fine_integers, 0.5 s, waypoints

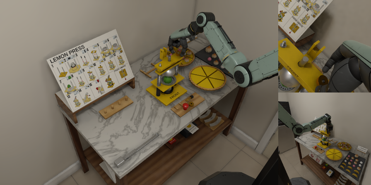R 428 -550 262, 0 0 -100, 82 -58 0, 23, tips 17 25 149, 20 82 150, 8 53 90, -14 48 80. Base. Camera 604 616 1116, 2 -70 -71, -100 -2 -1
42821,-54977,26221,-27853,-14455,-17,2317,1712,2505,14905,1992,8193,15019,761,5271,8984,-1355,4813,7964,0,0,0

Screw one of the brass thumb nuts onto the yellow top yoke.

41370,-52608,26221,-27798,-14588,66,1445,2234,3407,14845,1948,8195,15020,751,5268,8989,-1354,4811,7971,13,0,9
